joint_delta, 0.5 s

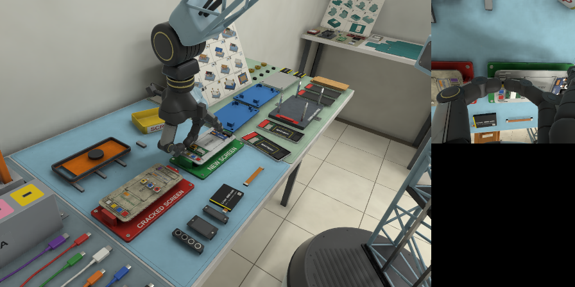R joints -29 69 -47 96 58 47 85, 733 -68 845, -7 -9 -99, -63 -77 11, 3, tips 0 -15 158, 30 118 162, 0 11 160, -30 118 163. Torso joints 625. Camera 740 553 1285, -12 -82 -56, -99 7 10

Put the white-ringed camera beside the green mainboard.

R501503502498501498500497t500501499i500500500m500499499r500500500
